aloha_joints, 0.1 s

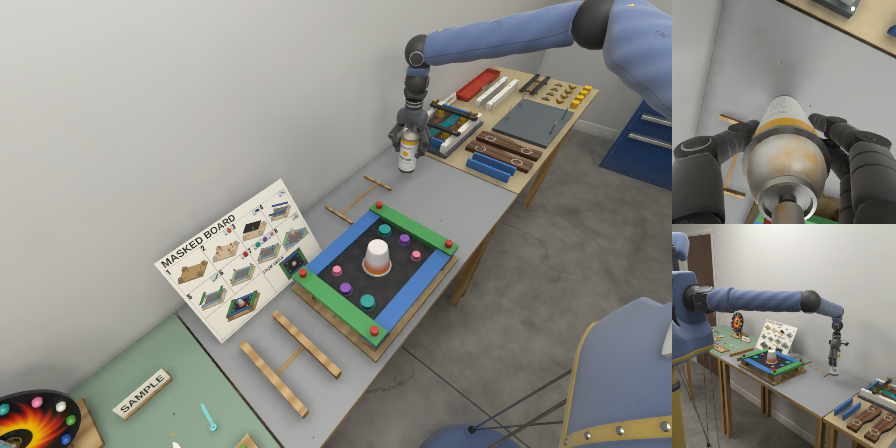R joints 98 66 -115 77 -73 6 -88, 748 -732 1038, 1 -2 -100, -99 -15 0, 58, tips 0 -41 177, 15 40 178, -15 39 178. Torso joints 893. Base. Camera 375 257 1773, 41 -53 -74, -83 -55 -7
[1.714, 1.151, -2.014, 1.336, -1.274, 0.102, -1.533, 0.38, 0.000, -0.041, 0.177, 0.015, 0.040, 0.178, -0.015, 0.039, 0.178, 0.893, 0.000, 0.000, 0.000]

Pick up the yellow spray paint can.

[1.711, 1.174, -1.977, 1.410, -1.309, 0.091, -1.330, 0.28, 0.000, -0.030, 0.175, 0.015, 0.032, 0.177, -0.015, 0.031, 0.177, 0.893, 0.000, 0.000, 0.000]
